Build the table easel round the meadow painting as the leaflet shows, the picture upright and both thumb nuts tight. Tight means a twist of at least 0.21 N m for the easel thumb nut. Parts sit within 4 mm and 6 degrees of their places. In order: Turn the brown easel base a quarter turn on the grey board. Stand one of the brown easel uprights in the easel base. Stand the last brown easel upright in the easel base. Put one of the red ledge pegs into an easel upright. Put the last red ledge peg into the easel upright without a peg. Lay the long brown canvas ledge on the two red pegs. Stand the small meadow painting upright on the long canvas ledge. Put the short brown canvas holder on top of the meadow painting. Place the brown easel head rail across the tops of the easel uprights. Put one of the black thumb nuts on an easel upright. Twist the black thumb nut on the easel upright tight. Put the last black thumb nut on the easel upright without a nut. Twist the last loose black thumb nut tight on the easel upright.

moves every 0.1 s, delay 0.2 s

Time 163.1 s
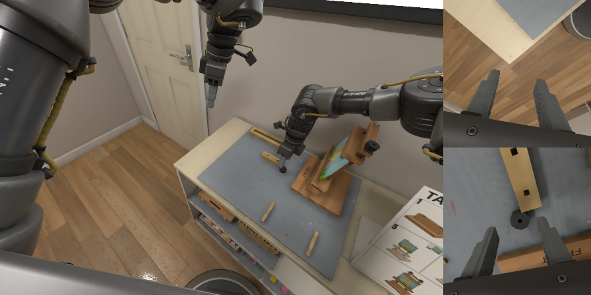C547 R563637363500600500571500571047e593537318 L489569370481598499488497401042e464492318

R504509498
R506518496
R506522496
R503520498
R501518499
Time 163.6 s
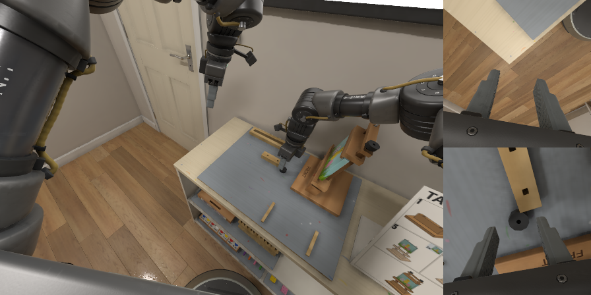C547 R564642362500600500571500571047e594541318 L489569370481598499488497401042e464492318

R499516500
R499511500
R500504500
hold
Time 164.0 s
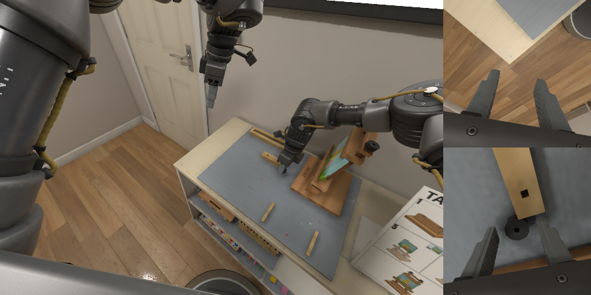C547 R565649361500600500571500571047e593546318 L489569370481598499488497401042e464492317

R500499500500501500460
R500499500500501500460
R500500500500500500460
hold
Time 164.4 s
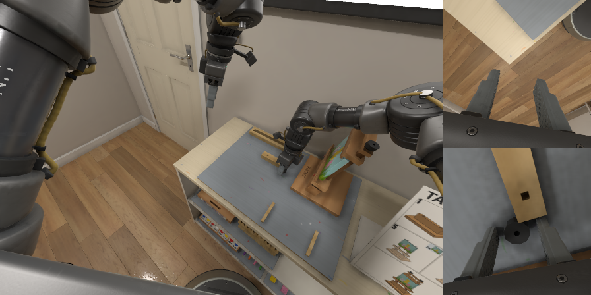C547 R565649362500600500571500570047e593546318 L489569370481598499488497401042e464492318

R500500500500500500468
hold
hold
hold
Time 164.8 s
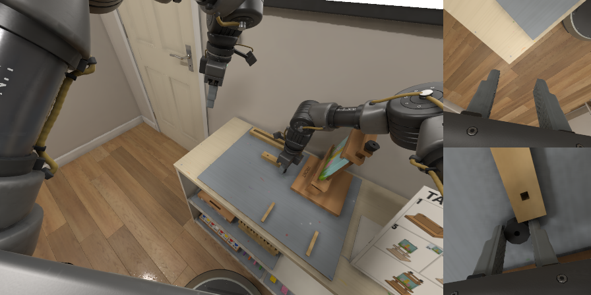C547 R565649362500600500571500570029e593546318 L489569370481598499488497401042e464492317

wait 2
R500487499
R498473500500499500500
R492461501500495500500
R486456501500490499500
R487448502501486499500
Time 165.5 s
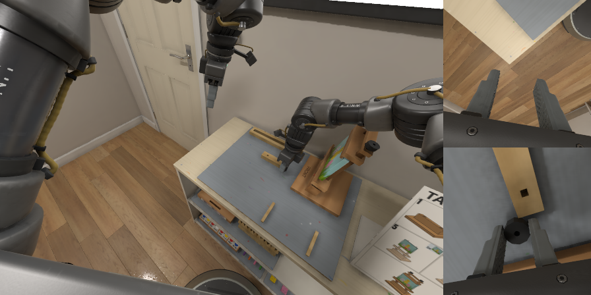C547 R563641362500600500569500572029e594540317 L489569370481598499488497401042e464492317

R491443501501485499500
R501440499500485500500
R508441497500485500500
R516442497500486500500e507458481
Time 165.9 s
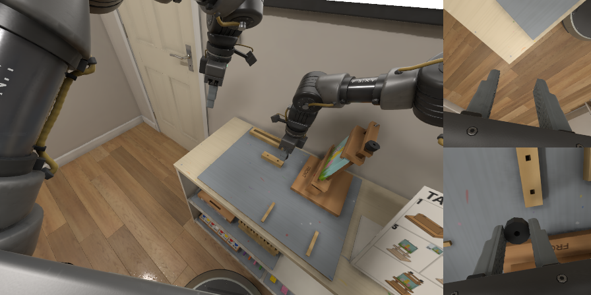C547 R560621362501600502555498583029e593523314 L489570370481598499488497401042e464492317

R520444496500486500500e509459478
R526446495501486501500
R529448495501486501500
R534450494501486501500
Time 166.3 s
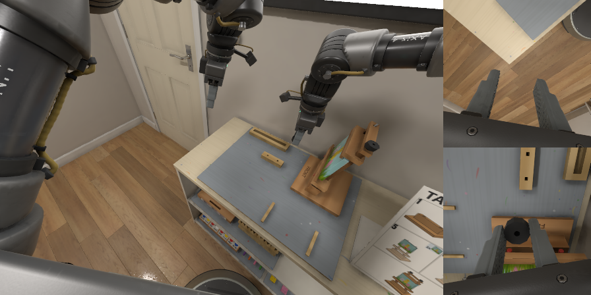C547 R567598361500600503537498593029e597507305 L489570370481598499488497401042e464492318

R537453494501486501500
R541458493502486502500
R545462493502485502500
R550470493503483502500e520490477
